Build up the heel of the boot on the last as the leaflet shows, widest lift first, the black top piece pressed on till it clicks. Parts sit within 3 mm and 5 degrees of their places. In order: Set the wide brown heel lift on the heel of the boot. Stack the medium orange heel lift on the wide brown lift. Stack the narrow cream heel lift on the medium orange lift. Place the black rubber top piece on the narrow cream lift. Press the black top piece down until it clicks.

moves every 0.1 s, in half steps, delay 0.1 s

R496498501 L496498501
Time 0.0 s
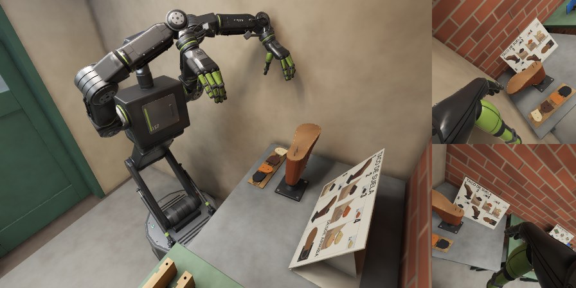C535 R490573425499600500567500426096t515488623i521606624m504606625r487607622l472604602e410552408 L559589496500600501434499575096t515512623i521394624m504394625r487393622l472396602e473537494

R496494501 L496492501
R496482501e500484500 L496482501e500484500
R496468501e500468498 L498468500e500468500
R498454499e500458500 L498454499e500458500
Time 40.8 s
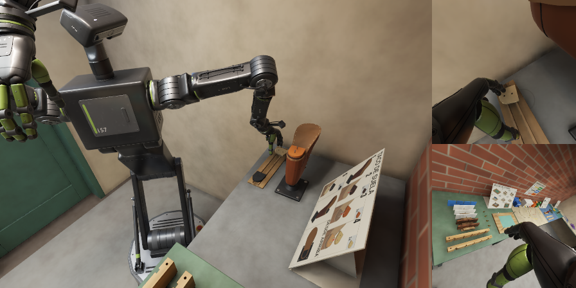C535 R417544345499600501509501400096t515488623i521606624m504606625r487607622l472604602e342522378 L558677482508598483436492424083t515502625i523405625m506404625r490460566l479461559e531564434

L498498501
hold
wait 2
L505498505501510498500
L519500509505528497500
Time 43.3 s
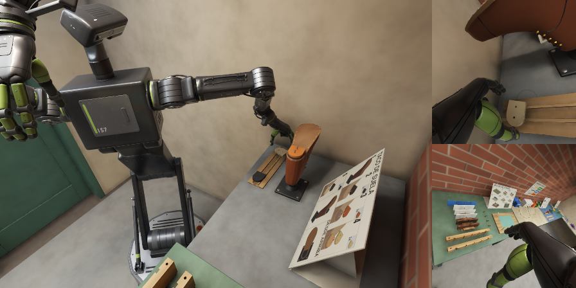C535 R417544345499600500509501400096t515488623i521606624m504606625r487607622l472604602e342522378 L568677492500600500403500522083t515502625i523405625m506404625r490460566l479461559e533577448

L499532504t500493501i500504501m500504500r500500499l500500499
L501538504500504500500t500498500i500501500m500502500r499500500l500500501
L501538502t500493500i500504500m500504500r500500499l500499499
L498530501t499502500i500498500m500501500r500500501l500500501
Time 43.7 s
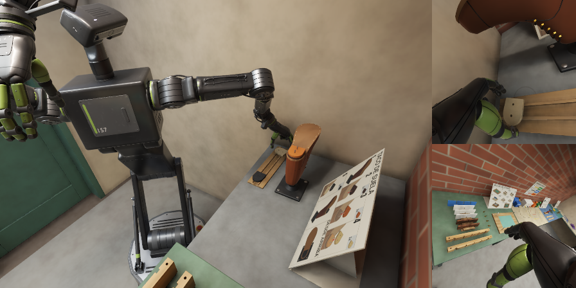C535 R417544345499600500509501400096t515488623i521606624m504606625r487607622l472604602e342522378 L568684492500600500403500525076t516498625i523407626m506407625r490460565l479461559e533581454

L498518501t500495500i500502500m500505500r500500499l500500499
L498506501t500501499m500501500r500500501l500500501
Lt500496500m500502500r500500499l501500500
Lt500502500m500499500r500500501
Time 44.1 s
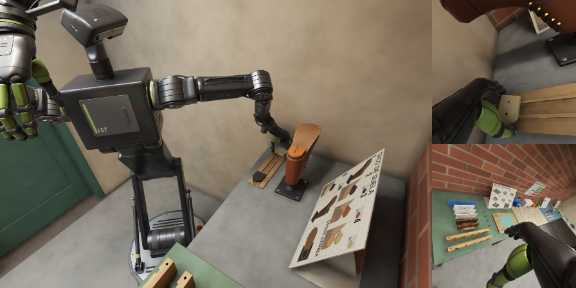C535 R417544345499600500509501400096t515488623i521606624m504606625r487607622l472604602e342522378 L568688492500600500403500525071t515496625i523409626m506410625r490460565l478461559e532583456

Lt500496500i500504500m500505500
Lt500497500
Li500504500m500505500
Lt500497500i500504500m500505500
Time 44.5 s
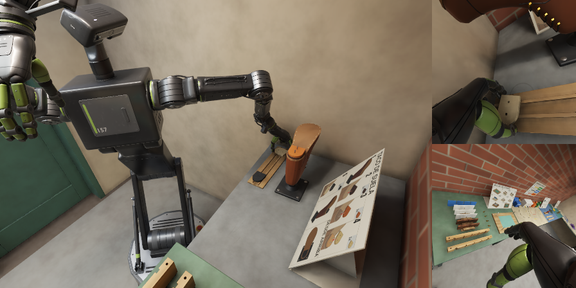C535 R417544345499600500509501400096t515488623i521606624m504606625r487607622l472604602e342522378 L568688492500600500403500525064t515493625i523413626m506415625r490460566l479461559e532583456

Lm500505500
Lt500502500i500499500m500505500
Lt500498500i500501500m500501500
Lt500490500i500504500m500502500r500500498l500500499
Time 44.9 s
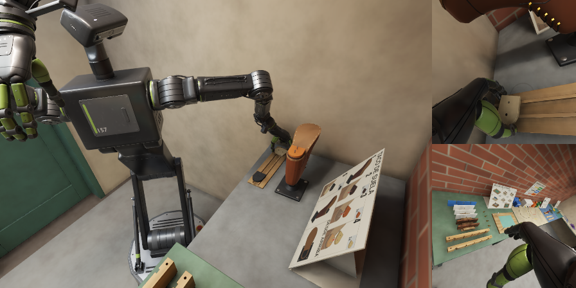C535 R417544345499600500509501400096t515488623i521606624m504606625r487607622l472604602e342522378 L568688492500600500403500525062t515493625i524414626m506420625r490460566l479461559e532583456

Lt501482499i500508500m500505499r500500497l500500497
Lt501482498m500507498r500500497
Lt501483498i499511499m500508498r500500497l501500497
Li498512499m500508498r500500497
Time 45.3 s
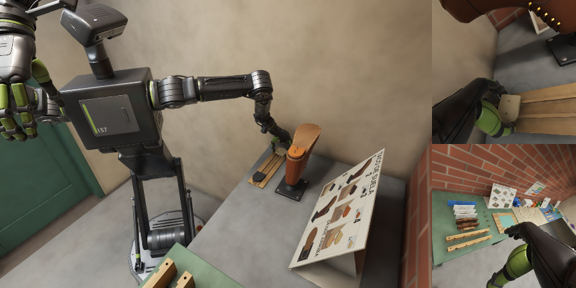C535 R417544345499600500509501400096t515488623i521606624m504606625r487607622l472604602e342522378 L568688492500600500403500525057t515489625i525414626m506421625r490460562l479461556e532583456

Lm500508499r500500497l501499498
Lt501483498r500500497l500500498
hold
L498494501m501506499r500499497l500500498
